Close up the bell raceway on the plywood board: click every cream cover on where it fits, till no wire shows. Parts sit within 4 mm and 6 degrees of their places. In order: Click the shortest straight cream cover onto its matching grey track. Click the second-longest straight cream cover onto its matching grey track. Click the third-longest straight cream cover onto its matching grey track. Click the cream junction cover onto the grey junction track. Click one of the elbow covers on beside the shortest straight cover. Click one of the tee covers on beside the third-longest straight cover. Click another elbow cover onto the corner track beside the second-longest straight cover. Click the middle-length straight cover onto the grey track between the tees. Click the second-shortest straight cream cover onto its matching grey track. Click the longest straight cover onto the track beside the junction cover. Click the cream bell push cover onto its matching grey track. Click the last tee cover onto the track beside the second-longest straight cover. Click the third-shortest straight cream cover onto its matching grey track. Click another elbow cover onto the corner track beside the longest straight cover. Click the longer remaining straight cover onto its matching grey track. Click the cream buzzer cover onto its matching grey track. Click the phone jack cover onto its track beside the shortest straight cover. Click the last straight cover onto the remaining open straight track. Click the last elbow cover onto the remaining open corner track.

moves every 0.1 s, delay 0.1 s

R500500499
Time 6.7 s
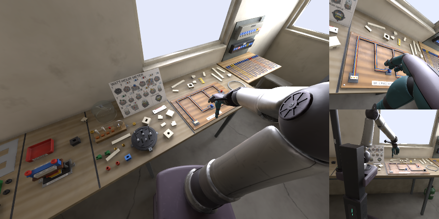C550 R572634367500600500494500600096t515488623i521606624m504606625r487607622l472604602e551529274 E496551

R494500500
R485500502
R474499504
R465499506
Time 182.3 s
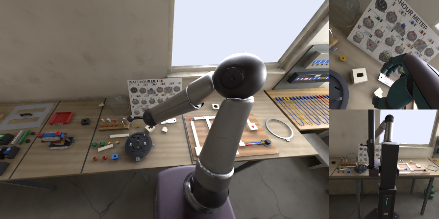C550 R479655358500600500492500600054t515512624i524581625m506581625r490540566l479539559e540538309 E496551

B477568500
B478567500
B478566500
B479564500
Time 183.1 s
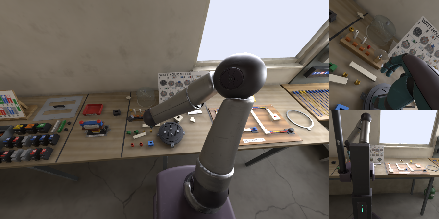C550 R480655358500600500492500600054t515512624i524581625m506581625r490540566l479539559e540538309 E496551

B484548500
B485544500
B487540500
B489535500
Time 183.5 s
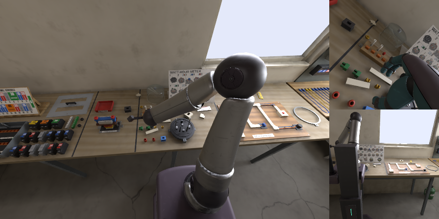C550 R480655358500600500492500600054t515512624i524581625m506581625r490540566l479539559e540538309 E496551

B490530500
B491525500
B493520500
B495514500
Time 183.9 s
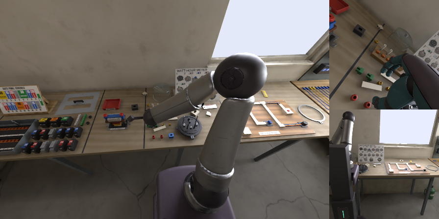C550 R480655358500600500492500600054t515512624i524581625m506581625r490540566l479539559e540538309 E496551

B497509500
hold
B503505500
B509512500
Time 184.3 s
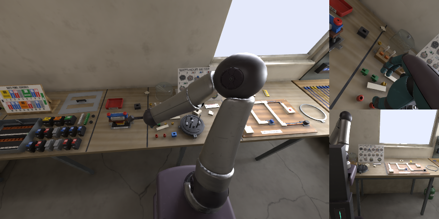C550 R480655358500600500492500600054t515512624i524581625m506581625r490540566l479539559e540538309 E496551

B516522500
B522531500
B527539500
B531545500
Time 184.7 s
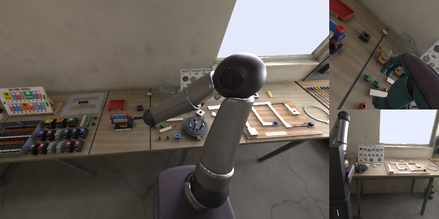C550 R479655358500600501492499600054t515512624i524581625m506581625r490540566l479539559e539538309 E496551

B534549500
B536552500
B537553500
B537553500
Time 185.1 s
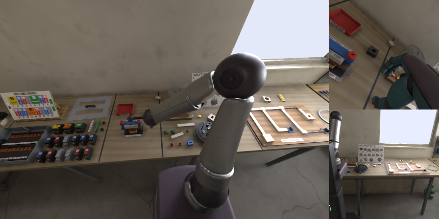C550 R479655358500600500492500600054t515512624i524581625m506581625r490540566l479539559e539538309 E496551

B536551500
B533547500
R502499498 B529541500
B524534500
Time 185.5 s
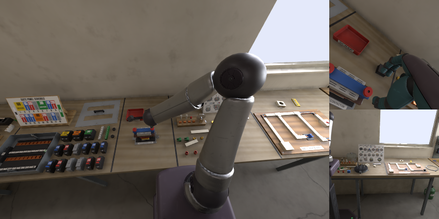C550 R480656358500600500492500600054t515512624i524581625m506581625r490540566l479539559e540538308 E496551

B518526500
B512517500
B506508500
hold
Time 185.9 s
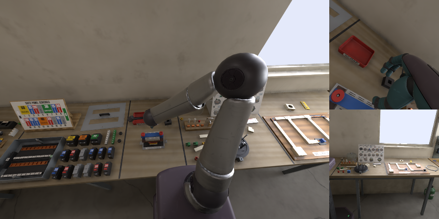C550 R480655357500600500492500600054t515512624i524581625m506581625r490540566l479539559e541538308 E496551

hold
hold
hold
hold
